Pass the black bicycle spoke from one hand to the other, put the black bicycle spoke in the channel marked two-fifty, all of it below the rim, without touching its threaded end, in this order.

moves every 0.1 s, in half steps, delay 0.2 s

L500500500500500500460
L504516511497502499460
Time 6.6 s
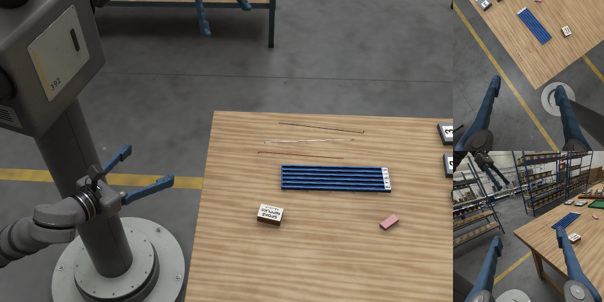C549 R449726439564520574575504434124e339758405 L495700536533591476423511437124e446647630

L514542529493504498460
L522566541489504500460
L531576541488506498460
L537580535488508498460e506738504
L549586532487508499460e488712492
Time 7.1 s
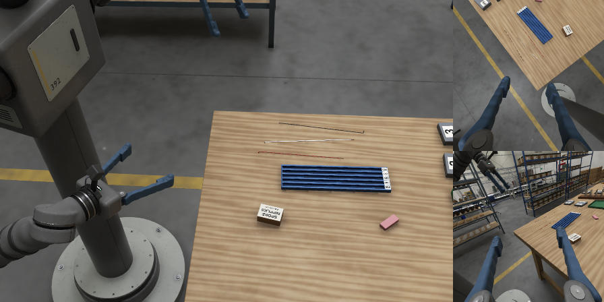C549 R449726439564520574575504434124e339758405 L497706540533590471422509438084e446660635

L565596534485508500460
L585600529482508498460
L601600521481508497474
L612594507483508496500
L619586496488506496500e529540469
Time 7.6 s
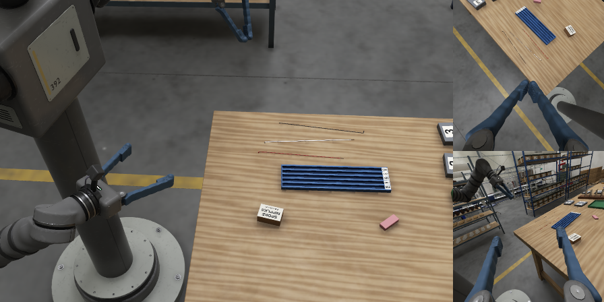C549 R449726439564520574575504434124e339758405 L509724546531586459418503443000e444701634

L625578485e554530457
L629570477e572534442
L632564469e581540427
L634558462e585544415
L633556456e585542404
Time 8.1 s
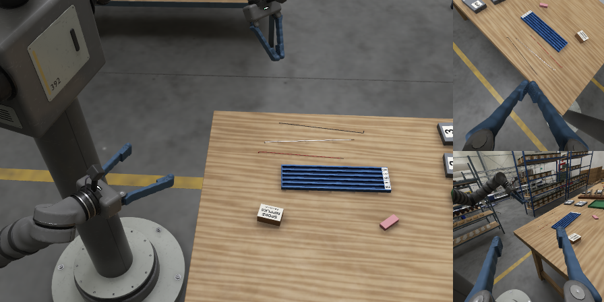C549 R449726439564520574575504434124e339758405 L533740544530582452416499446000e449710627

L632552452e584536398
L630550449e584528392
L630548447e581518384
L629550445
L625552446
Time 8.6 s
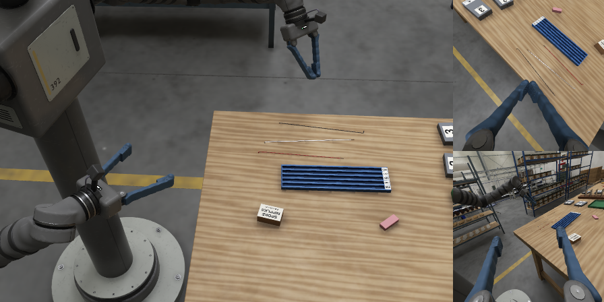C549 R449726439564520574575504434124e339758405 L559751535530582452416499446000e467718609

L614554451
L595554458
L568542471
L539526485
hold
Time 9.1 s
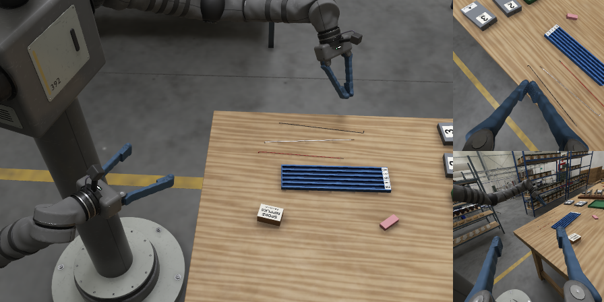C549 R449726439564520574575504434124e339758405 L581762525530582452416499446000e482718585

hold
hold
hold
L505510485
L508520467
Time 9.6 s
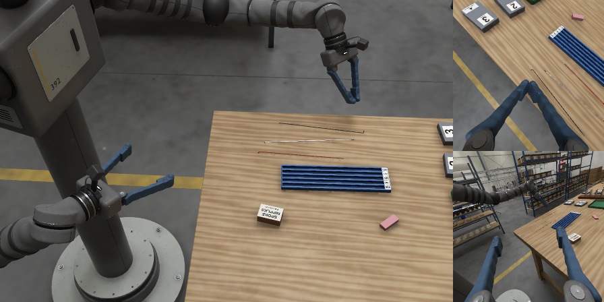C549 R449726439564520574575504434124e339758405 L585764524531582452416500446000e484717579

L514532447498500501500
L515540440
L516544438497502499500
L513550439
L511548446
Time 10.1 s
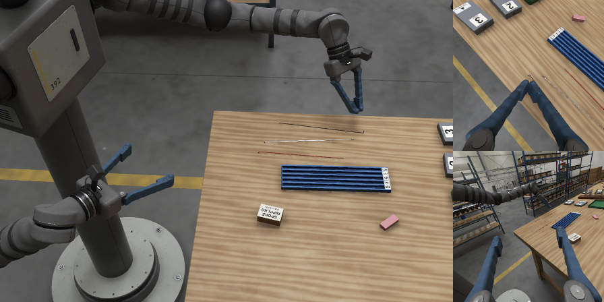C549 R449726439564520574575504434124e339758405 L587769516531582452416499446000e486717572

L509548458499502498500
L507542474
L501536487
L480524497502500499500
L453514506504500500500e467554552
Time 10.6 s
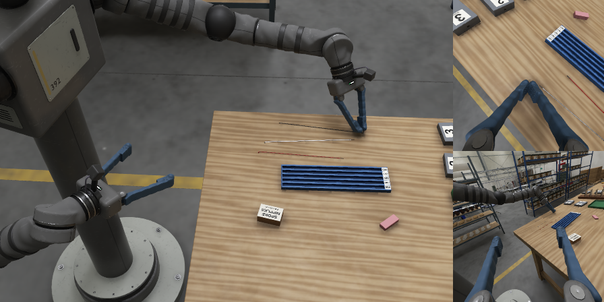C549 R449726439564520574575504434124e339758405 L589779507531581450415499447000e488716560

L416514511506502504500
L387514514507502506500
L367514516507502508500
L356514516507504508500
L350514518510504509500e434536601
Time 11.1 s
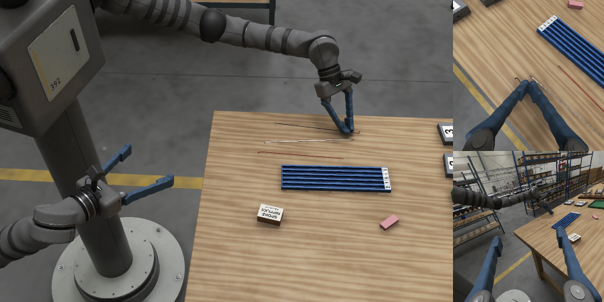C549 R449726439564520574575504434124e339758405 L577779508531582453415502447000e482725570

L350514516511504511500e437528591
L350514516511504511500
L350514518509504512500
L350514518508504510500
L352514517508504510500
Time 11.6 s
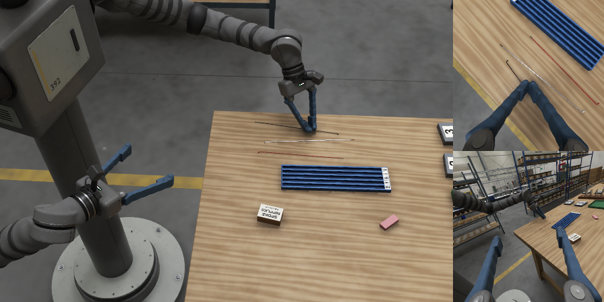C549 R449726439564520574575504434124e339758405 L550780512527587458414502448000e469732590

L351514516508504510500e447498566
L352514517509504512500e449496561
L360514516508504510500
L379512515508504510500
L421496512
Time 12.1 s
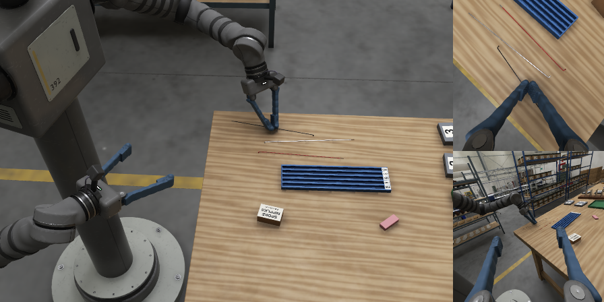C549 R449726439564520574575504434124e339758405 L522780515524589462413502450000e458732605

L470476512
L526460518499498503500
L572448523495496498500
L600456529495494498500
L614468533494494496500
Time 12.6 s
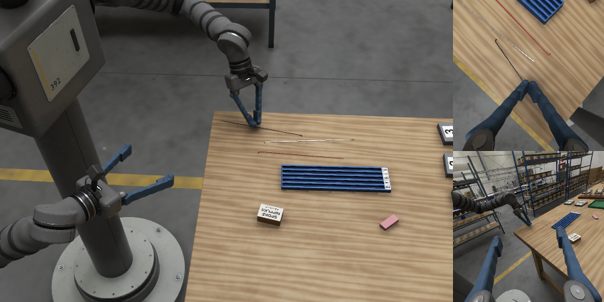C549 R449726439564520574575504434124e339758405 L513776518521591464413500451000e455729611

L609482530494494496500e524496480
L592492526494494496500e518502480
L560498517e511506485
hold
L512500504
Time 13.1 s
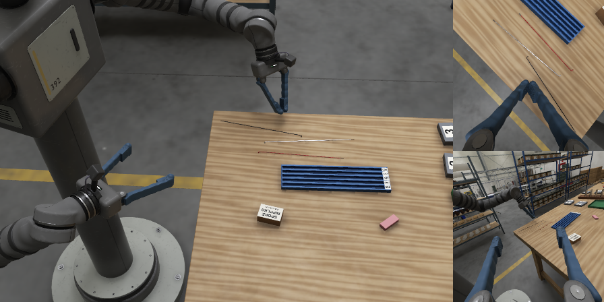C549 R449726439564520574575504434124e339758405 L534771524524589461415500447000e460726609

hold
hold
hold
L493506481500502500500
L487512462500504500500
L481520441501506502500
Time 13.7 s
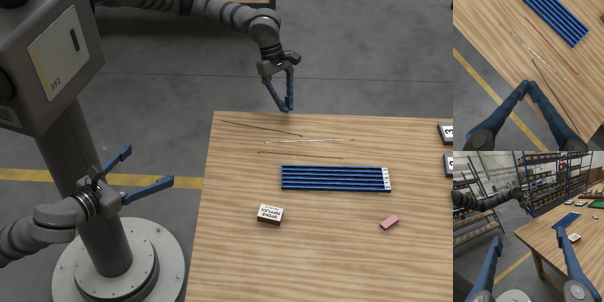C549 R449726439564520574575504434124e339758405 L536771524525589461415500447000e461726608

L480526433501508502500
L482534438503510501500
L484538448502512499500
L489538468
L489534483500506500500
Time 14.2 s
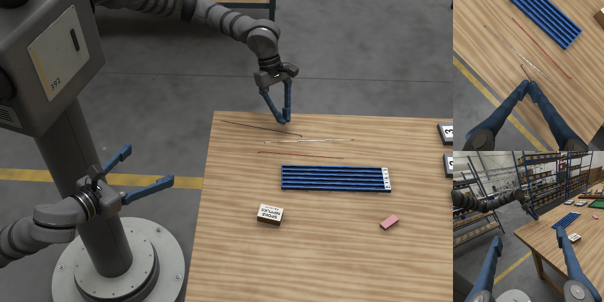C549 R449726439564520574575504434124e339758405 L533775514522589460413500450000e463730602

L473524498501502502500
L447516508506502504500e479506519
L410514518509502505500
L380514524512502508500
L360514527514502509500
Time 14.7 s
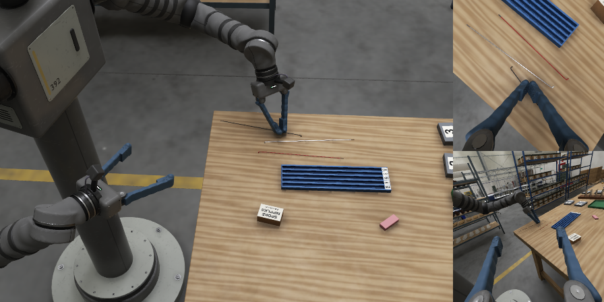C549 R449726439564520574575504434124e339758405 L530780511521589460411501454000e463732600

L352514528515502511500
L346514530516504513500e467484547
L346516530516504513500e466486544
L358514528515504511500e471490535
L372512525513502512500
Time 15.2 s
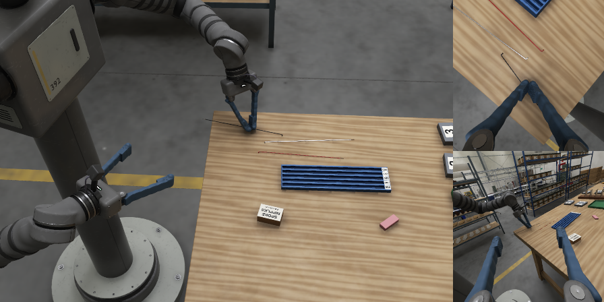C549 R449726439564520574575504434124e339758405 L505780515518593468411502455000e456729610

L410496518509494512500
L444478511506486510500
L479462506502474506500e516486498
L497452503501464502522e528478495
L503454503501456502500e534474493
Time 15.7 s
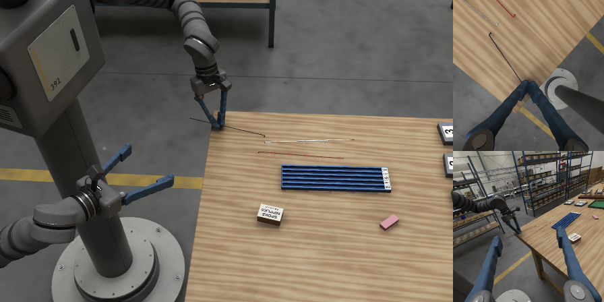C549 R449726439564520574575504434124e339758405 L484780520513596476411500454000e452727615

L505460502501454502500e537474490
L505466502503454501500e539468489
L506470504503454501500e543462489
L506474504503454501500e545456489
L504478505501454502500e545454489
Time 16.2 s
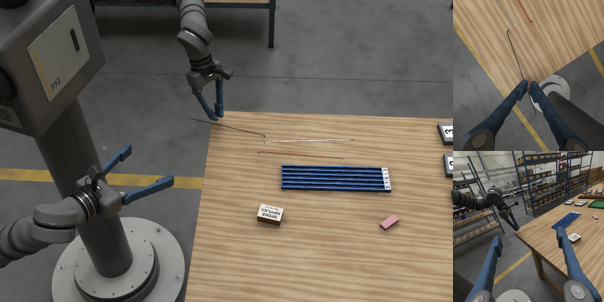C549 R449726439564520574575504434124e339758405 L484771520518596481428500431015e458722614

L504484505501452502500e542454488
L504490505501452502500e540456486
L503494503501456502500e538460483
L503498503501460502500e532466483
L501500504501472502500e523476487
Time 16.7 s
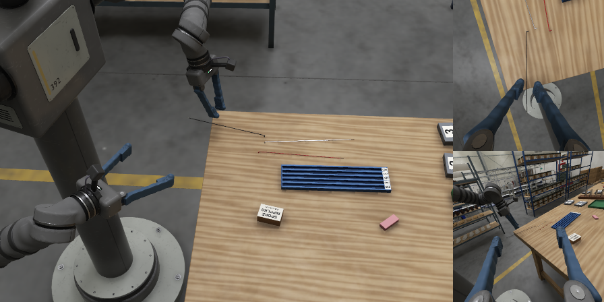C549 R449726439564520574575504434124e339758405 L485767521522597488454500411022e467713612

hold
hold
L500500500
hold
hold
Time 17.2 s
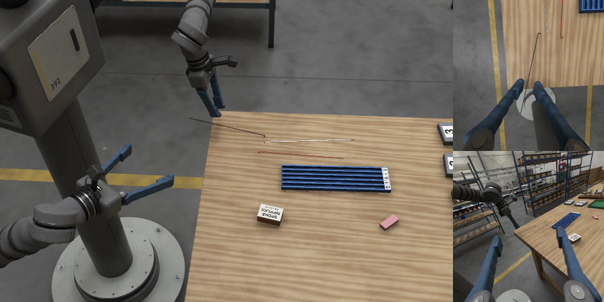C549 R449726439564520574575504434124e339758405 L485767522523597493471500404022e471709610

L485514506500502500500e498492507
L468528512500504500500e499478513
L452544519500506500500e502460516
L445552519500506500500e513442512
L449554518500506500500e524430501
L456552515498506501500e535420486
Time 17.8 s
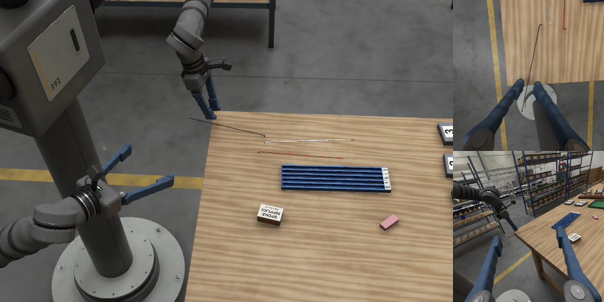C549 R449726439564520574575504434124e339758405 L480771523523597493469500405022e471706611

L467548513499506503500e545416472
L477544511e548416458
L485534512e541430458
Le527454470
L497510508
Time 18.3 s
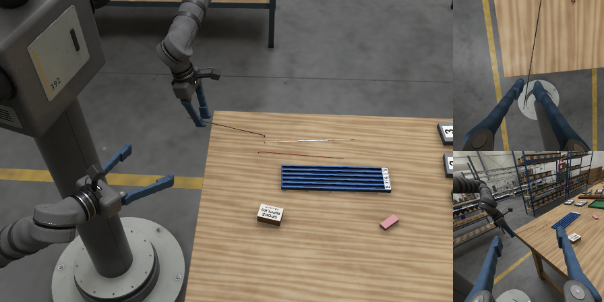C549 R449726439564520574575504434124e339758405 L473781525523597491465499406022e478691608

hold
L499502503502500499478
L500500500
hold
L500500500500500500500
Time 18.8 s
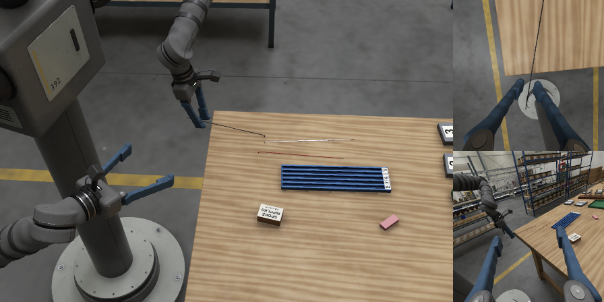C549 R449726439564520574575504434124e339758405 L472783527523597491465500406022e481686605

L500500500
hold
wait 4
L512478493500502500500
L523458489500504500500
L534442482500516500500
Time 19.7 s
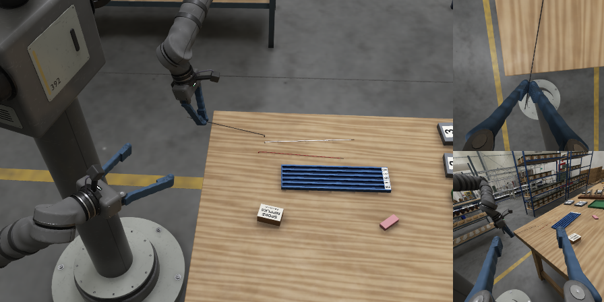C549 R449726439564520574575504434124e339758405 L472783527523597492465500406000e482686604

R503500501500500500460 L538440481500530500500
R515500500493498498460 L541442478500542500500e493450514
R531502503487496499460 L542444475500546500500
R549504504480494497500 L543448472502548499500
R561508508473492498460 L545452472501548497500
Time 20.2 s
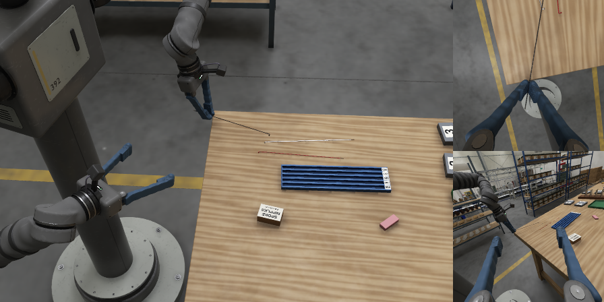C549 R450726439564520574575504434124e339758405 L478773524522597489453500412000e480679607

R570508513468492495460 L545456472499550498500
R577510515465490494460 L547458471499550498500
R578514519464490495460e599472452 L548462470500550500500
R579516520464490495483 L550464468499550498500
R576518524464490495500 L550468468499548498500
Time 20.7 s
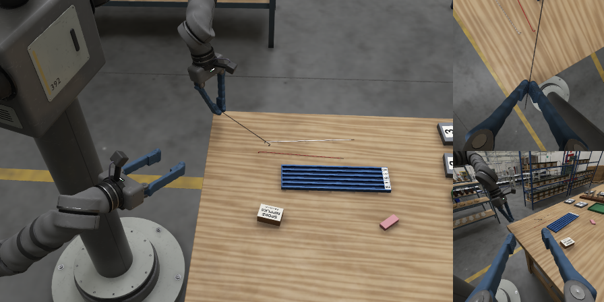C549 R461727441560532573579491439047e354755394 L487764518518597483426501432000e480671608

R575520526463490493500 L548472468499548498500e509472479
R572522530463490493500 L548476468499548498500
R570526535461490494500 L548478468499550498500
R569528537462490496500 L548480468499550498500
R566530541462490496500 L548482468499550498500
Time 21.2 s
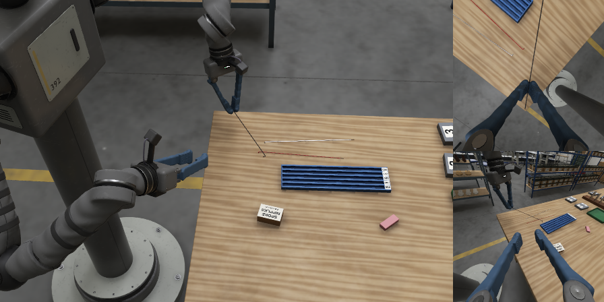C549 R477731446556547568583474450030e374748387 L497757512512597478408502461000e481666604

R564530543464490495500e587470509 L548486468499550498500
R561532545463490493500 L546488469499548498500
R556532544465490494500 L545492472499548498500
R551532542468492495500 L543494472501548497500
R541528540473492496500 L538496476501544497500
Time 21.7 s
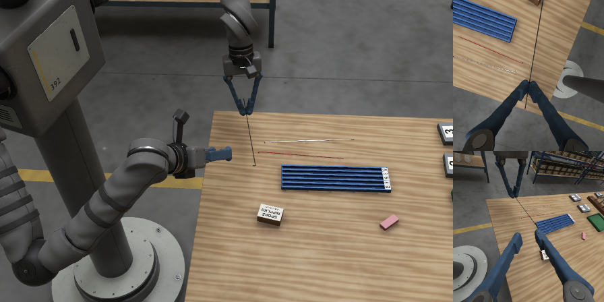C549 R490737455553562558585460465030e392742386 L506754506504597475400503494000e485663598

R533524534479494495500 L531496479501538497500
R521516522486496497500 L521498487500524500500
hold
L504500499500504500500
hold
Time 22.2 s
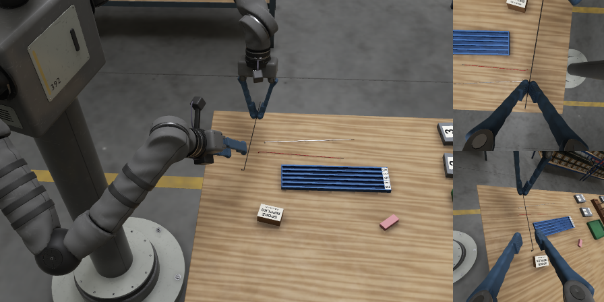C549 R498742462553570548585452478030e403737389 L513753501498597475403504523000e488662591

L500500500
hold
R504508500
R513522499e499498498
R522536500e501498497
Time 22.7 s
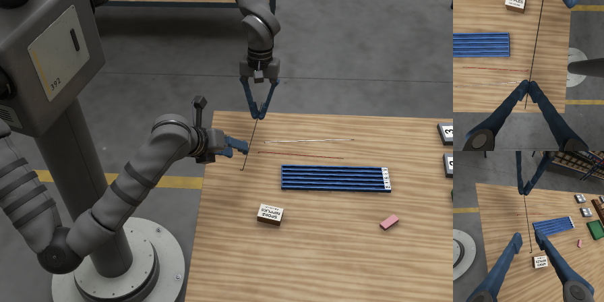C549 R499743462553570548585451478030e404737390 L514753501498597475403504524000e488662591

R528544500
R527542502
R524536506
R516526509
hold
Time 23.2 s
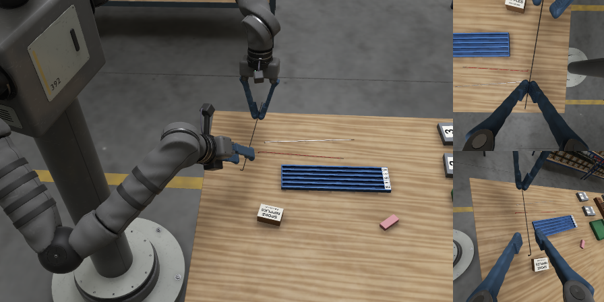C549 R503750463552570548585452478030e404737390 L514753501498597476403504524000e488662591

hold
R502502499
R502502499500500500470
hold
R500500500
hold
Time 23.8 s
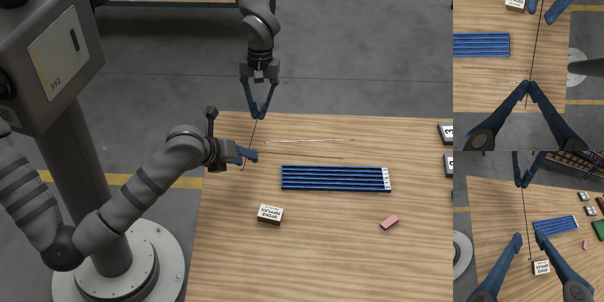C549 R505752464553570548585451478030e405738392 L514753501498597476403504524000e488662591

hold
hold
hold
hold
L500500500500500500514
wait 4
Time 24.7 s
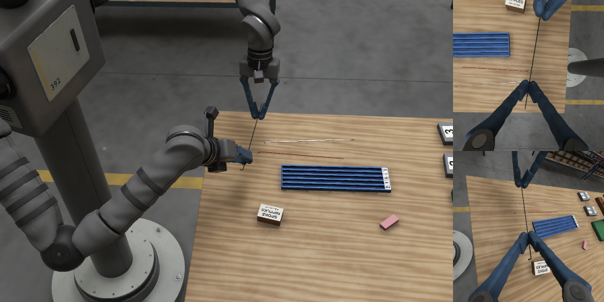C549 R505752464553570548585451478000e405738392 L514753501498597475403504524000e488662591

hold
L501490504500500500540
L503470514500500500540
R504500500501504502500 L507448529500500500540
R516500502503510503500 L513434551500500500540
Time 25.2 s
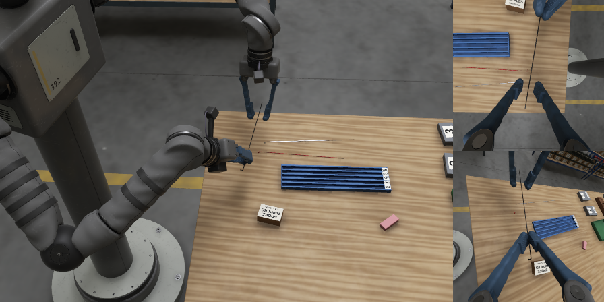C549 R505752464553570548585451478000e405738392 L514753501498597476403504524035e488662591

R529500503506520504500 L520432574501500502540e463472558
R545500506509530507500e528494521 L526440593501500502530
R555502508510538509500e536486520 L530452602
R561504508511542511500e544478519 L531464602
R563506507513544512500e546478523 L528476594
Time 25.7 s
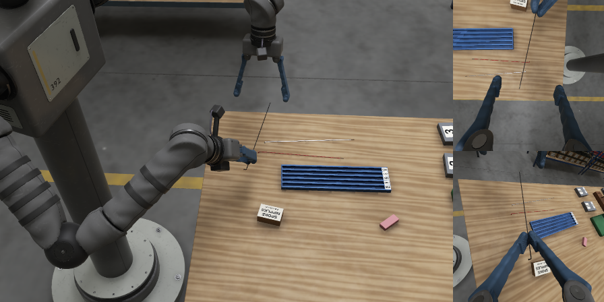C549 R509752464555570545584454470000e407738394 L517742511497597475403504524123e482658600

R562506506513546512500e546476523 L523486579
R561508506513548512500e545476527 L516492558
R558508505513548512500e547470522
R554508507513548512500e551456514
R552510505513548512500e552442507 L501500504
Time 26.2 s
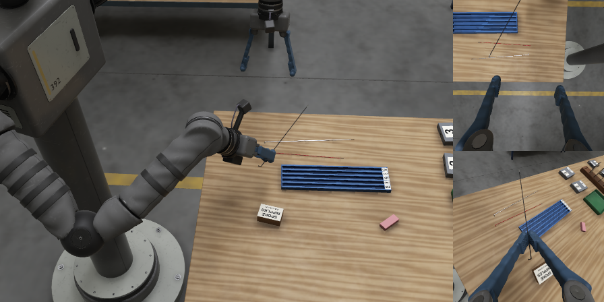C549 R521754465561572534574465442000e416734399 L522736529497597475403503524124e475659611

R549512504513546510500e554436507
R546514503515546511500e551436510
R542516503515546511500e550440517
R537516502515546511500e548444524
R535516501513548512500e545450532
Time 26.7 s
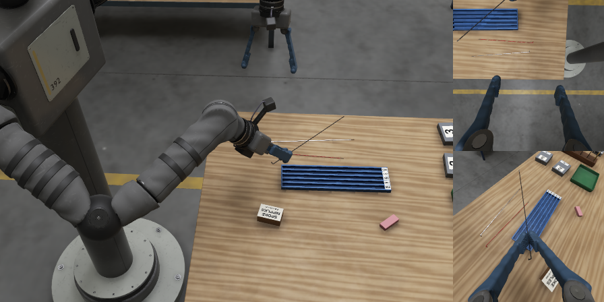C549 R531756467563575520553477419000e427723401 L522736531497597476403503524124e474659612

R533516502513548512500e541458538
R530518501513548512500e538464543
R526520501513546512500e535470544
R522520500513546512500e531474546
R517520500513544512500e528476545
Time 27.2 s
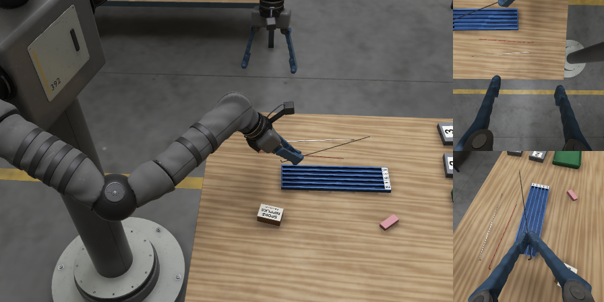C549 R539759467562578507525489404000e435714408 L522736531497597476403503524124e474659612

R513522501513540510500e522478541
R509526501509530507500e518484534
R507524502506520504500e511492523
hold
hold
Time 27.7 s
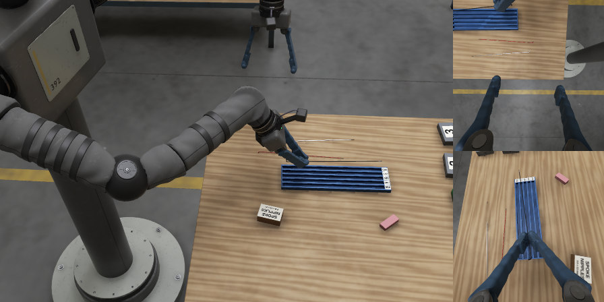C549 R542764467556583498497499400000e441709416 L522736531497597476403503524124e474659612

hold
R500502500
hold
R500504500
R500514500499500503500e503496503
R502528499500500504500e505492507
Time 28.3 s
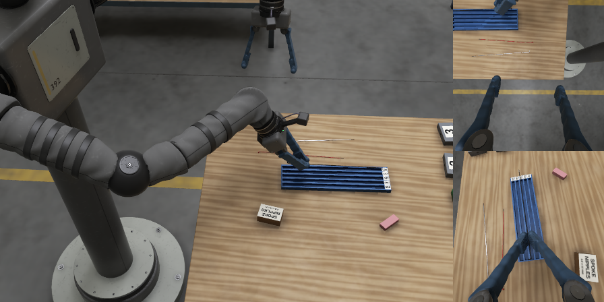C549 R543766467555583496493500400000e441709418 L522736531497597476403503524124e474659612

R502540499500500506500e508488510
R502544499500500506500e507488512
R500540500e507490512
R500534500500500504500e506492510
hold
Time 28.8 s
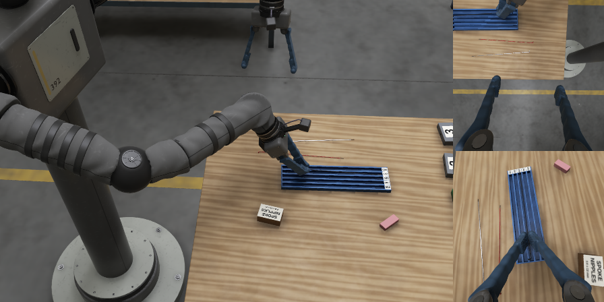C549 R543772467552585496493500400000e442707419 L522736531497597476403503524124e474659612

hold
R500504500501500502500
hold
R500500500
hold
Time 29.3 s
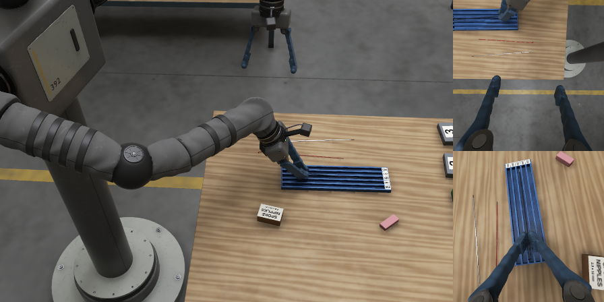C549 R543776467551586496493500400000e443706421 L522736531497597476403503524124e474659612

R500500500500500500510
R500500500500500500507
hold
R500500500
hold
hold
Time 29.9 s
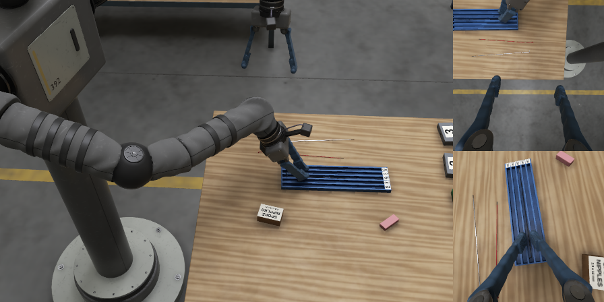C549 R543776467551586496493500400016e443706421 L522736531497597476403503524124e474659612

R500488500
R497468499499500498500e505470485
R496442500500500496540e509444473
R489418500500500494540e511420461
R479402502500500494540
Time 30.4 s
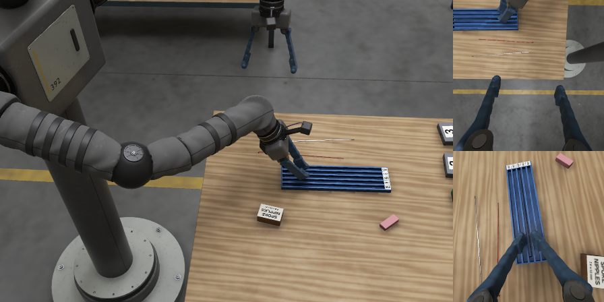C549 R543773467551586496493500400013e443705421 L522736531497597476403503524124e474659612

R471394503500500496540
R467402502500500496540
R467416502499500498540
R473440502499500498540
R484464502500500500540
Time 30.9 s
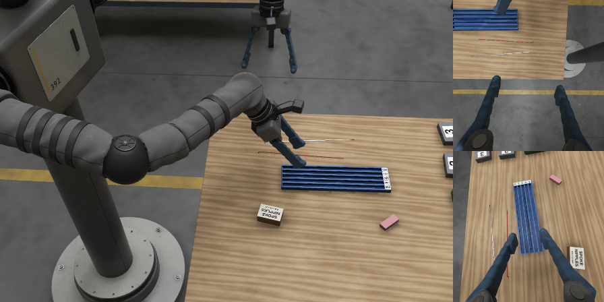C549 R538754468555583496493500400053e444691412 L522736531497597476403503524124e474659612

R494484500500500500540
R498496501500500500540
R500500500500500500540
R500500500500502500534
hold
